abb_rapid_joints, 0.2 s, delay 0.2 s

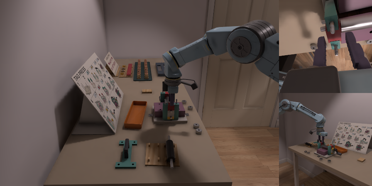R joints -7 59 -10 59 -10 75 -79, 730 27 111, -1 1 -100, 82 -58 -1, 34. Torso joints 580. Base. Camera 127 605 529, 76 -51 -41, -57 -82 -3
MoveAbsJ [-6.6,59.1,-10.4,58.7,-10.0,74.7,-79.4], vmax, fine, tool0;
g_MoveTo 33.7;
Set_torso [579.9];
Set_base [0.0,0.0,0.0];

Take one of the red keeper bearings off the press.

MoveAbsJ [-6.3,60.7,-10.2,58.0,-9.7,73.8,-79.0], vmax, fine, tool0;
g_MoveTo 0.0;
